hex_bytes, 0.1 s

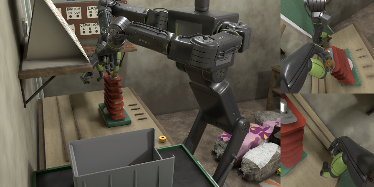R -219 512 1309, -1 100 0, -80 0 -61, 23, tips 17 20 106, 17 73 107, 6 44 74, -10 40 66, -22 39 59. L -113 411 1169, 0 100 -1, 52 -1 -86, 17, tips 15 -30 124, 24 -63 126, 6 -62 125, -10 -43 56, -22 -42 51. Base. Camera 630, 0 40 92, 100 1 0

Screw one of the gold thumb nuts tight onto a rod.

800800800800800800C208008008008008008008008008008008008008008008007FC7F9802800803A4FF987FF80E80D8008008007FD7F380D800800800800800800800800800
